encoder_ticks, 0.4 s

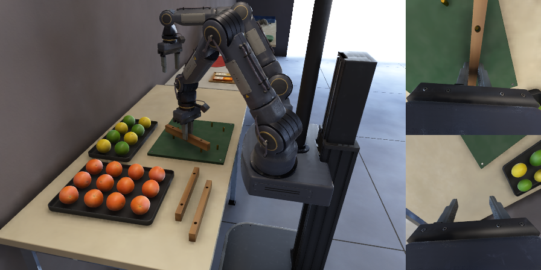R joints 1 34 4 60 -22 87 34, 561 -282 230, 0 0 -100, 50 86 0, 68. L joints -32 40 -2 106 -22 46 18, 402 19 48, 0 0 -100, 49 87 0, 17. Torso joints 516. Base. Camera 116 1043 628, 19 -86 -48, -98 -22 1
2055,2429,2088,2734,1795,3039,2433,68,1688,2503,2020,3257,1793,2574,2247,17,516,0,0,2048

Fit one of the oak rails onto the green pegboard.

2055,2430,2088,2734,1795,3039,2433,68,1690,2513,2018,3262,1788,2560,2246,0,516,0,0,2048
